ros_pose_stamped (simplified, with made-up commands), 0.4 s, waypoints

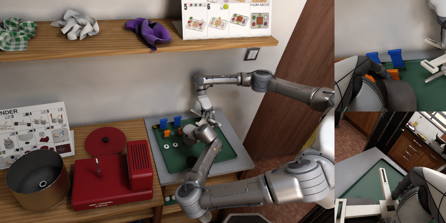R 657 -148 917, -4 1 -100, -89 44 4, 18, tips 15 28 133, 16 77 135, 7 48 68, -11 46 60. L 618 42 916, 4 -31 -95, -100 2 -5, 71, tips 11 -7 134, 26 -94 135, 7 -95 136, -11 -47 60. Base. Camera 176 842 1915, 46 -58 -67, -74 -67 7
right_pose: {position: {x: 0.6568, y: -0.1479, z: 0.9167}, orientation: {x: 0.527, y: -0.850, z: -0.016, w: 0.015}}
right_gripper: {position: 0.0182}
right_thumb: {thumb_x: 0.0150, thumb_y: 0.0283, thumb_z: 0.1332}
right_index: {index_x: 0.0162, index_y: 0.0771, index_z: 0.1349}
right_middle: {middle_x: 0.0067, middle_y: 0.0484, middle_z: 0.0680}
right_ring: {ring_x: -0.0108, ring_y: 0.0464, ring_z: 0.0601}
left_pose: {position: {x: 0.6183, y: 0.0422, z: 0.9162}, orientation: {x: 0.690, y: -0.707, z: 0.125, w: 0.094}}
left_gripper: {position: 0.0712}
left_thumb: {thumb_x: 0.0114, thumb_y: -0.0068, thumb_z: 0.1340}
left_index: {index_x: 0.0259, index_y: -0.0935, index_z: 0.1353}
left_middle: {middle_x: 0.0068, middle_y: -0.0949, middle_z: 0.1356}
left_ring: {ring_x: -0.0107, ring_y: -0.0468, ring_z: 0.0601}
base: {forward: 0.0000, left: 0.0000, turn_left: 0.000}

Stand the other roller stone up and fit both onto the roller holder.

right_pose: {position: {x: 0.6559, y: -0.1546, z: 0.9240}, orientation: {x: 0.527, y: -0.848, z: -0.052, w: 0.003}}
right_gripper: {position: 0.0035}
right_thumb: {thumb_x: 0.0190, thumb_y: 0.0673, thumb_z: 0.1162}
right_index: {index_x: 0.0229, index_y: 0.0338, index_z: 0.1162}
right_middle: {middle_x: 0.0067, middle_y: 0.0485, middle_z: 0.0680}
right_ring: {ring_x: -0.0108, ring_y: 0.0456, ring_z: 0.0607}
left_pose: {position: {x: 0.6333, y: -0.0082, z: 0.9058}, orientation: {x: 0.693, y: -0.625, z: 0.271, w: 0.238}}
left_gripper: {position: 0.0568}
left_thumb: {thumb_x: 0.0164, thumb_y: -0.0569, thumb_z: 0.1219}
left_index: {index_x: 0.0239, index_y: -0.0664, index_z: 0.1322}
left_middle: {middle_x: 0.0069, middle_y: -0.0710, middle_z: 0.1311}
left_ring: {ring_x: -0.0107, ring_y: -0.0469, ring_z: 0.0602}
base: {forward: -0.0003, left: 0.0004, turn_left: 0.003}
